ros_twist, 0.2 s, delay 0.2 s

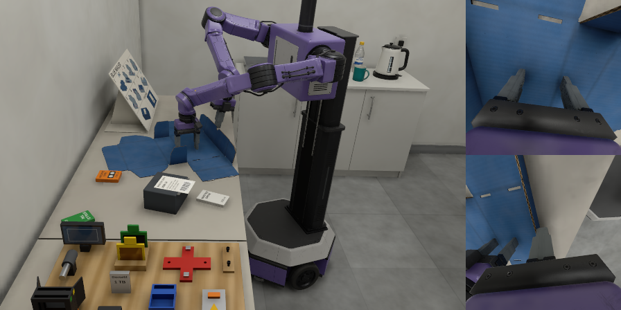R 406 -14 73, 21 1 -98, -98 -5 -21, 0. L 559 49 15, 0 0 -100, 100 5 0, 69. Base. Camera 956 1496 793, -34 -81 -47, -93 36 6

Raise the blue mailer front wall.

right_twist: {linear: {x: 0.086, y: 0.000, z: -0.073}, angular: {x: 0.01, y: -0.36, z: 0.02}}
right_gripper: {position: 0.000}
left_twist: {linear: {x: 0.000, y: 0.000, z: 0.000}, angular: {x: 0.00, y: 0.00, z: 0.00}}
left_gripper: {position: 0.070}
cmd_vel: {linear: {x: 0.000, y: 0.000}, angular: {z: 0.00}}
